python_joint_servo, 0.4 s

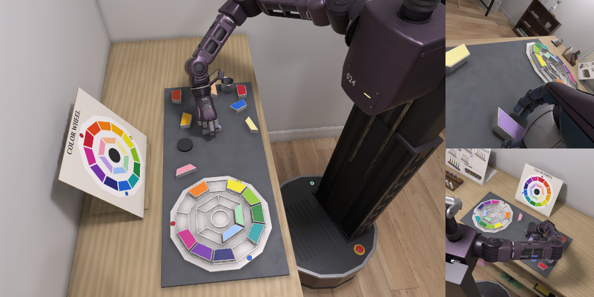R joints 59 67 -91 88 121 -47 -85, 411 -270 34, 0 0 -100, 13 99 0, 39, tips 12 14 104, 20 66 105, 5 65 105, -8 34 55, -18 33 50. Torso joints 735. Base. Camera 661 407 893, -23 -54 -81, -91 41 -2
arm.servo_j([1.027, 1.164, -1.595, 1.537, 2.114, -0.823, -1.475])
arm.gripper.move(0.039)
arm.move_thumb(0.012, 0.014, 0.104)
arm.move_index(0.020, 0.066, 0.105)
arm.move_middle(0.005, 0.065, 0.105)
arm.move_ring(-0.008, 0.034, 0.055)
arm.move_little(-0.018, 0.033, 0.050)
torso.move(0.735)
base.move(0.000, 0.000, 0.000)

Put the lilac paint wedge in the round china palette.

arm.servo_j([1.010, 1.148, -1.591, 1.512, 2.122, -0.819, -1.501])
arm.gripper.move(0.035)
arm.move_thumb(0.013, 0.015, 0.104)
arm.move_index(0.020, 0.063, 0.105)
arm.move_middle(0.005, 0.063, 0.105)
arm.move_little(-0.018, 0.033, 0.049)
